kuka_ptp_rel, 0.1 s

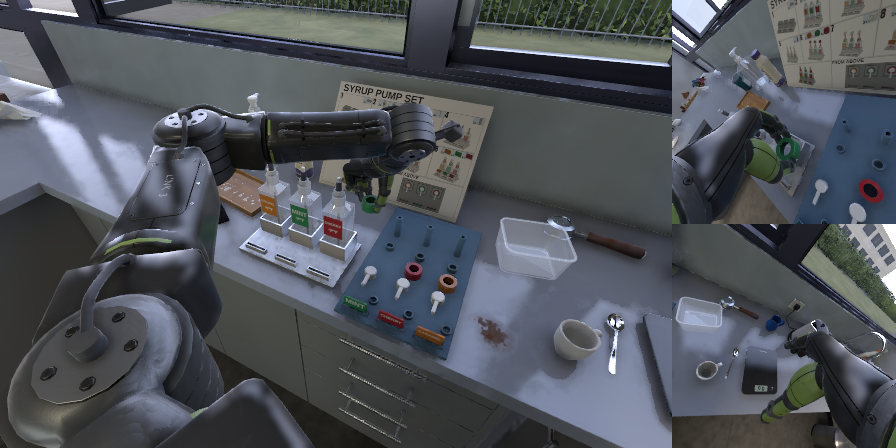R joints 98 23 -61 80 -120 100 -132, 585 -108 372, 0 0 -100, 100 0 0, 96, tips 15 -12 123, 21 106 124, 4 106 125, -13 107 122, -28 104 102. L joints 91 62 -89 102 56 -106 109, 491 415 177, 1 0 -100, -27 -96 0, 28, tips 15 -26 124, 23 -70 125, 6 -70 125, -10 -41 57, -22 -41 52. Torso joints 453. Base. Head 48 41. Camera 80 64 580, 50 56 -66, 74 -67 0

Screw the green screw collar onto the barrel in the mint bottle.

L: PTP_REL {A1 1.65, A2 0.63, A3 1.30, A4 -1.46, A5 0.68, A6 -2.73, A7 -0.64}
L: GRIP(13.8)
